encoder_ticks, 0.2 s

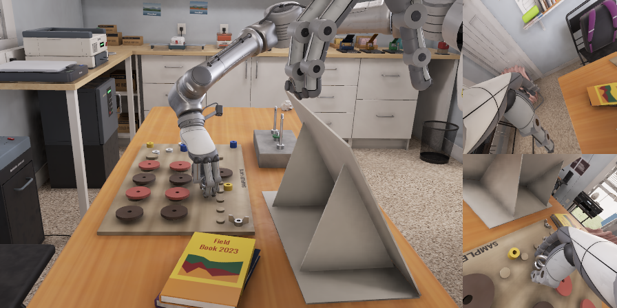R joints 68 58 -84 77 131 -56 -82, 648 -291 26, 0 0 -100, -9 100 0, 30, tips 15 28 134, 25 74 135, 7 74 135, -11 44 72. L joints 62 65 -30 120 65 -98 57, 638 284 388, 0 0 -100, -100 0 0, 104, tips 9 10 133, 25 -112 135, 6 -113 135, -11 -113 131. Torso joints 653. Base. Camera 864 626 453, -27 -90 -34, -96 28 2
2825,2707,1090,2921,3534,1406,1116,30,15,28,134,25,74,135,7,74,135,-11,44,72,2751,2784,1702,3413,2792,929,2699,104,9,10,133,25,-112,135,6,-113,135,-11,-113,131,653,0,0,2048

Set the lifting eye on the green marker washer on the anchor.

2825,2707,1090,2921,3534,1406,1116,21,16,31,134,25,70,135,7,69,135,-11,44,72,2751,2783,1702,3413,2792,929,2699,104,9,10,133,25,-112,135,6,-113,135,-11,-113,131,653,0,0,2048
